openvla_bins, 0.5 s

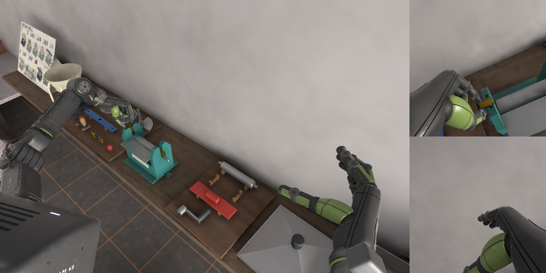R 178 58 440, -39 -46 80, 86 -48 15, 96, tips 15 -12 123, 21 106 124, 4 106 125, -13 107 122, -28 104 102. L -304 -49 1069, 22 85 47, -64 49 -59, 1, tips 16 -36 123, 16 -58 125, 7 -45 63, -10 -43 56, -22 -42 51. Camera 837, -3 -73 -68

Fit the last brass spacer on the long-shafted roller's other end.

128 128 128 128 128 128 255 128 128 128 128 128 128 128 128 128 128 128 128 128 128 128 128 135 134 128 128 128 0 128 128 128 128 128 128 128 128 128 128 128 128 128 128 128
